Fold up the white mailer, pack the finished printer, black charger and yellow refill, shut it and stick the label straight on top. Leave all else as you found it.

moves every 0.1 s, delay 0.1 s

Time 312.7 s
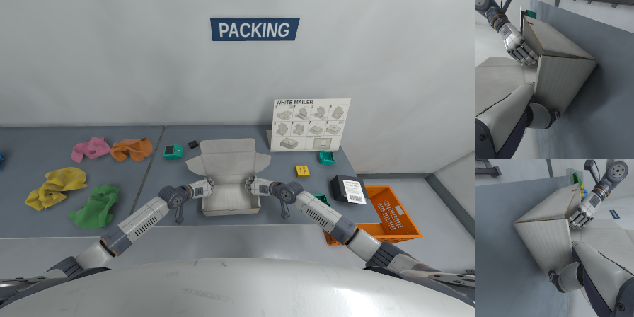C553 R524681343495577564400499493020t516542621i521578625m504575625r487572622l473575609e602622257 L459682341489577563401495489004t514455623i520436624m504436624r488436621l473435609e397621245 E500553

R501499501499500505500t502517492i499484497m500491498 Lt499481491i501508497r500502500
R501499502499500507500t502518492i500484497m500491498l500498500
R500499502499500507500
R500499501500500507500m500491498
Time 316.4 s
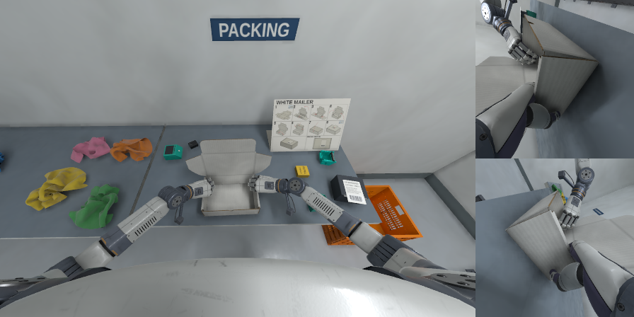C553 R524682342475584548403475493007t515545620i521567624m504568624r488570621l472572610e603621260 L459682340489577563401495489004t514455623i521436624m504435624r488435622l472435609e396621245 E500553

Ri500494498
hold
hold
R499501500504501501500
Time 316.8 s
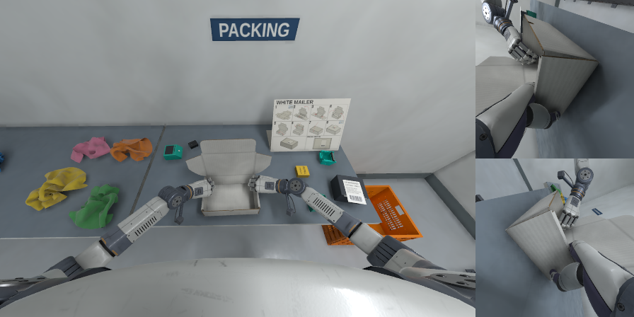C553 R524682342476584548403475494007t515545620i521567624m504568624r488570621l473573609e603621260 L459682340489577563401495489004t514455623i521436624m504435624r488435622l472435609e396621245 E500553

R500502500508502500500
R500502499509502498500
R500502500509502496500
R499502500508502495500
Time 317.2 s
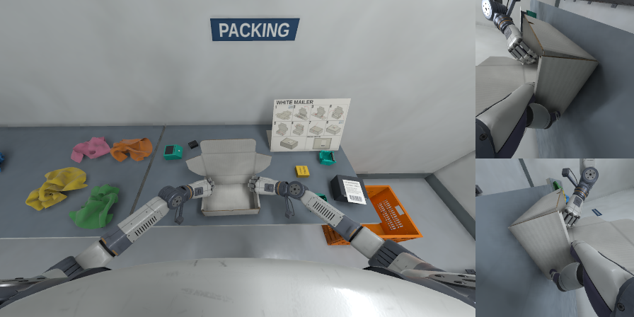C553 R524682342481580557402481494007t516546620i521567624m504569625r488570621l473572609e603621257 L459682341489577563401495489004t514455623i521436624m504435624r488435622l472435609e396621245 E500553

R499502500508501494500e502499497
R498503500507501493500
R498504500507501492500t503516493i499492498m500493497r500496499
Rt502516493l500497500
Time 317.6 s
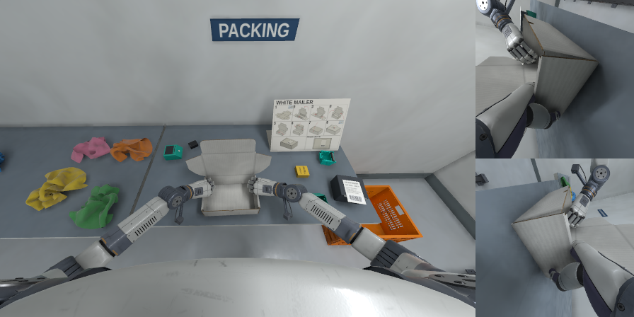C553 R524681343488578562401490493007t517546620i521568624m504568625r488569621l473570609e603621257 L459682341489577563401495489004t514455623i521436624m504435624r488435622l472435609e396621245 E500553

hold
Rt501517492i499491498m500493497
hold
Rm500492498
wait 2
R499505500500500497500t500512495i499494499m500494498
R499505500496500494500t499509497i499496500r500498500
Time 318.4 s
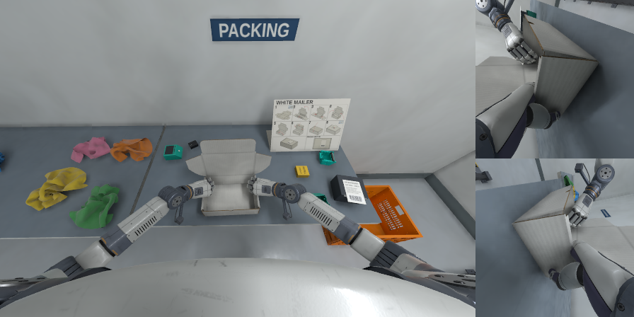C553 R524681343488578562401490493007t517546621i521568624m504568625r488569621l473569609e603621257 L459682341489577563401495489004t514455623i521436624m504435624r488435622l472435609e396621245 E500553

R499505500493500493500t499506498i500497500m500495498
R499506499492500493500t500505498i500498499m501496498l501499500
R500506499490500494500t501504499m501497499l499500500
R500507499490501494500i500499500
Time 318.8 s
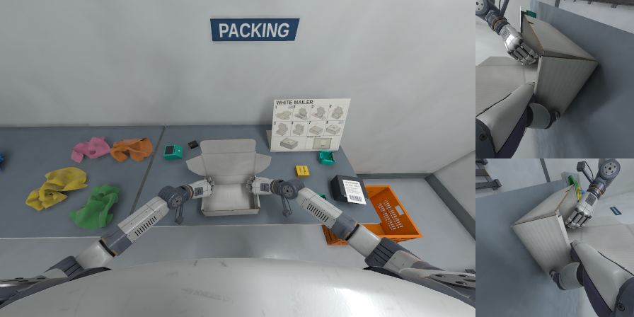C553 R524682342494585553400498493009t514544622i520568625m504567624r488568621l474568609e600622261 L459682341489577563401495489004t514455623i521436624m504435624r488435622l472435609e396621245 E500553

R500507499490501493500
R500507499489500493500t502504498
R500506500489500493500
R500507500490501493500
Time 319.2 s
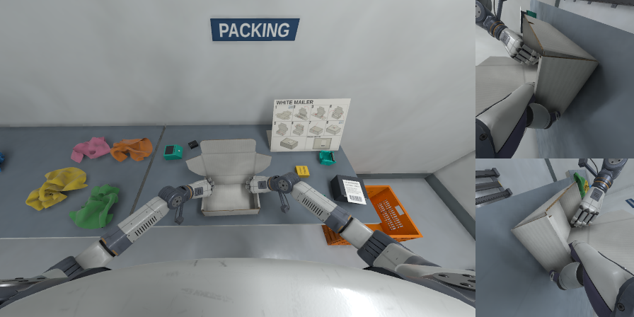C553 R524684341502592540400506493010t514544622i520569625m504568624r488568621l472568609e597622266 L459682341489577563401495489004t514455623i521436624m504435624r488435622l472435609e396621245 E500553

R500506499493501495500t502504499
hold
Rt502505499
hold
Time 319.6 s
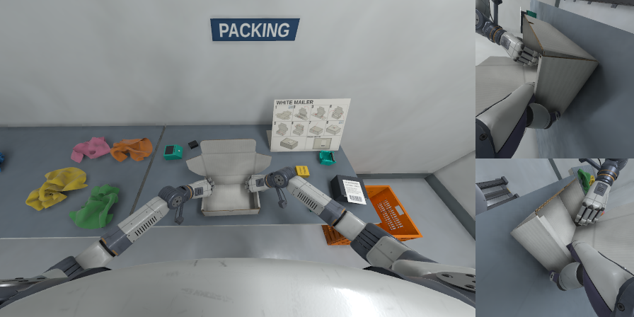C553 R524685341507594533401510494010t514543622i520569625m504568624r488567621l472568609e595622268 L459682341489577563401495489004t514455623i521436624m504435624r488435622l472435609e396621245 E500553

hold
Rt503512495i500494499m500495499r500499500
R501503499t504522489i500489497m500492498r500498500l500499500
R501502499t504523489i500488497
Rt504522489r500498500
R500501499500500503500m500493498r500498500l500499500
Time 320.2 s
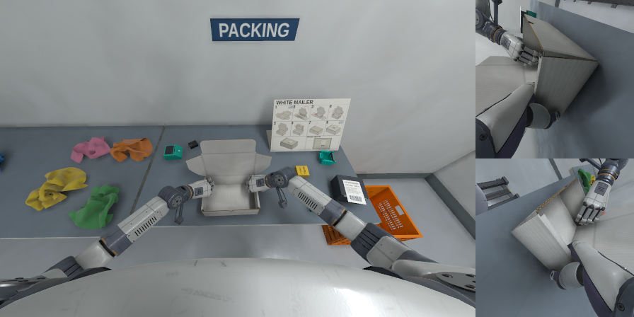C553 R524685341508594533401510494005t515547621i520566625m504566624r488566621l472567609e595622268 L459682340489577563401495489004t514455623i521436624m504436624r488435621l472435609e396621245 E500553

R500500499500500506500
R500500500499500508500r500497499l500499500
R501500501499500508500m500492497l500499500
R501500501499500508500
